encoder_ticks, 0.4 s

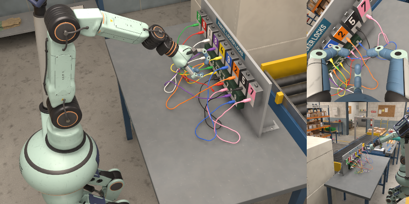R joints -6 -4 116 -62 22 -131, 531 -25 1116, 72 -25 -65, -69 -25 -68, 44, tips 0 -30 133, 26 15 133, -26 15 133. Torso joints 218. Base. Camera 67 -1109 2088, 16 70 -70, 96 -28 -6
1977,2000,3371,1340,2303,556,44,0,-30,133,26,15,133,-26,15,133,218,0,0,2048

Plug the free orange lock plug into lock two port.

done
